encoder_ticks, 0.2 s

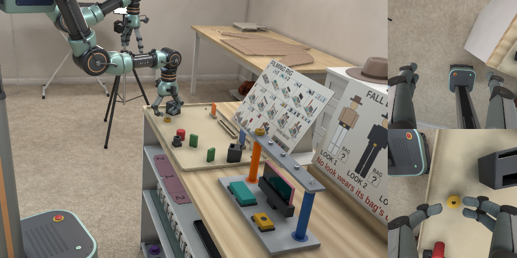R joints 15 -3 75 -4 -90 0, 501 -209 32, 0 -1 -100, 100 2 0, 34, tips 0 -26 129, 12 25 130, -12 25 131. L joints 33 -8 83 -7 -115 91, 566 187 217, 1 -1 -100, 0 -100 1, 126, tips 0 75 145, 12 -74 147, -12 -74 147. Torso joints 846. Base. Camera -342 -1420 643, 58 71 -41, 79 -60 8
2224,2009,2900,2008,1021,2043,34,0,-26,129,12,25,130,-12,25,131,2419,1956,2991,1963,737,3085,126,0,75,145,12,-74,147,-12,-74,147,846,0,0,2048

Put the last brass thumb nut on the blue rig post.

2220,2004,2907,2002,1018,2044,34,0,-26,129,12,25,130,-12,25,130,2415,1962,2998,1969,734,3084,126,0,75,145,12,-74,147,-12,-74,147,846,1,-2,2048
